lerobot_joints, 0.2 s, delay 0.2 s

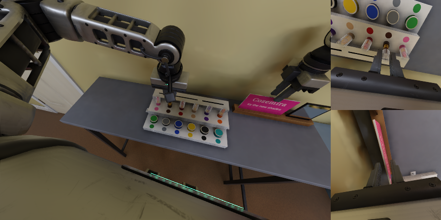R joints 100 48 -105 82 98 -84 -63, 513 -297 129, 0 0 -100, -100 -8 0, 24. L joints 99 34 -102 119 -98 80 -90, 391 95 119, 18 1 -98, -7 100 0, 19. Torso joints 421. Base. Head 18 55. Camera 108 22 443, 54 18 -82, 31 -95 0
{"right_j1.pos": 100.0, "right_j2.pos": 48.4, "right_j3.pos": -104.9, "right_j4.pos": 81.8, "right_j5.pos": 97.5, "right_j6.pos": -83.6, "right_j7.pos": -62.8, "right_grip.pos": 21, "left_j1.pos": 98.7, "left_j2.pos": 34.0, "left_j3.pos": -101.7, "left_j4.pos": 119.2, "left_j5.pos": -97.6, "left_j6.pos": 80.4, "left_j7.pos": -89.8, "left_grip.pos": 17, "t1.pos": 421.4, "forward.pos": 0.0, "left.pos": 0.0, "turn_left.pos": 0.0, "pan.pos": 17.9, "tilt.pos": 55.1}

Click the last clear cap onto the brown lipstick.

{"right_j1.pos": 96.9, "right_j2.pos": 48.1, "right_j3.pos": -105.4, "right_j4.pos": 81.0, "right_j5.pos": 96.0, "right_j6.pos": -80.6, "right_j7.pos": -62.5, "right_grip.pos": 21, "left_j1.pos": 96.7, "left_j2.pos": 33.7, "left_j3.pos": -103.1, "left_j4.pos": 118.8, "left_j5.pos": -100.1, "left_j6.pos": 79.0, "left_j7.pos": -89.4, "left_grip.pos": 8, "t1.pos": 421.4, "forward.pos": 0.0, "left.pos": 0.1, "turn_left.pos": 0.0, "pan.pos": 17.8, "tilt.pos": 54.9}
